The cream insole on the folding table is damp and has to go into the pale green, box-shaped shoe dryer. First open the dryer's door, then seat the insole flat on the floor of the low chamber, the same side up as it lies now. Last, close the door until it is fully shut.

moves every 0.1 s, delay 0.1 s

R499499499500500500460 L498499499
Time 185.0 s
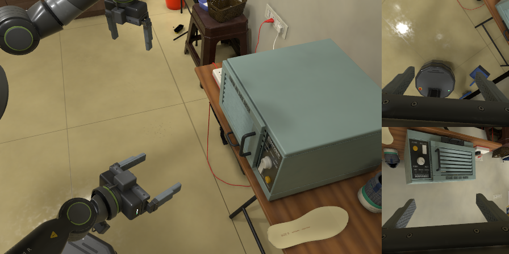C549 R481660354567529568428502570110e404623258 L455642454500600500588500453110e395607417

R504503502500501501460 L496498506499500499500
R512509507500504502460 L492496515498499498500
R522516515499507505500 L487494528497498497500
R531522522497510508500 L481491539496498496500
R535525527495511510460 L478491541499496494500
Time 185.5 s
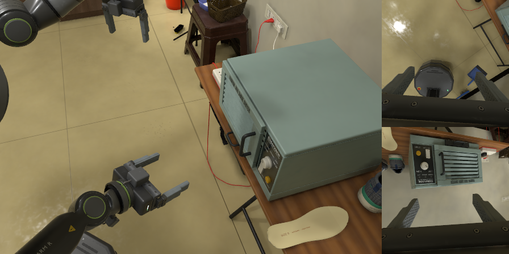C549 R489665358570534563434499575090e410629262 L451640464503600496589495455110e392605423

R534525530494511512463 L477494536505494491500
R532524532493511514500 L477496528509492490500
R531522533492510515500 L478494521512491490500
R531521534491510516500 L478494517514491490500
R530520535490510516500 L478496515514491491500
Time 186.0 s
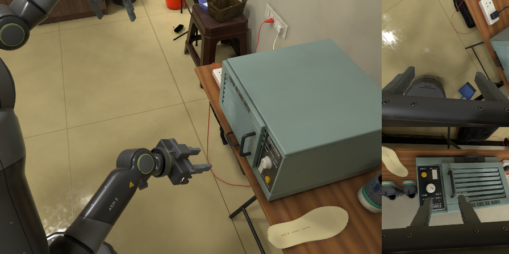C549 R509679376569559542451495587046e434646285 L440637481521597512593485466110e381613430

R529518536490510517500 L478497514513491491500
R528516536489510518500 L477496513513492491500
R523511530490509516500 L480495510512493493500
R516506523492507513500 L484496507509494495500
R509502512495504508500 L490497502505497496500
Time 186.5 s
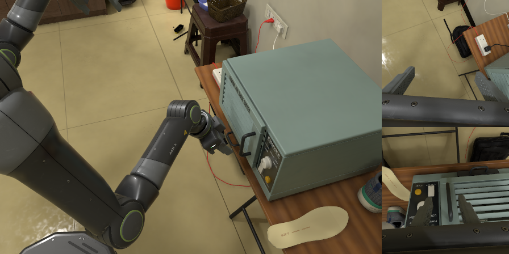C549 R525689396550585516470500595046e464647322 L428635489532586539594476476110e371629421

L495498500502499498500
hold
R498499500
hold
R499499500
